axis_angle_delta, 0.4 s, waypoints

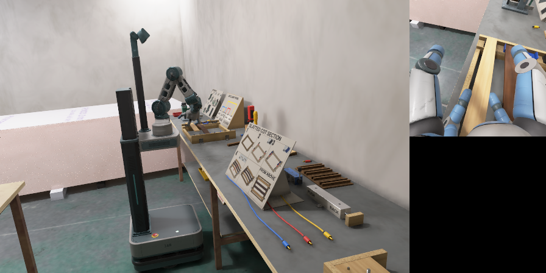R 300 299 119, -13 74 -66, 86 -25 -45, 117, tips 0 -93 157, 93 0 158, 0 43 158, -29 0 158. Base. Camera -42 -2009 597, 19 95 -25, 98 -21 -7

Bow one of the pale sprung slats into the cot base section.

position: 0.0 0.0 -1.6; rotation: -0.62 0.77 -0.16 0.2; gripper: 10.3; thumb: 0.0 0.0 0.0; index: 0.0 0.0 0.0; middle: 0.0 -1.7 -0.5; ring: 1.0 0.0 -0.4
